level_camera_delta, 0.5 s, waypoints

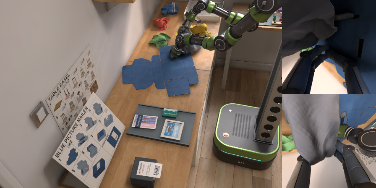R 204 1038 1693, -54 75 -38, 20 -32 -92, 0, tips 0 -12 146, 12 0 145, -12 1 147. L 120 1202 1665, -22 66 72, -31 65 -69, 0, tips 0 -2 141, 12 -9 148, -12 -3 147. Base. Camera 1221, -7 70 72, 100 10 0

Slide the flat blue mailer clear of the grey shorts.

R499500501500500500500t500526486i500485492m500482490 L503518494498500500500t500495499i500515494m500511495 B500500500
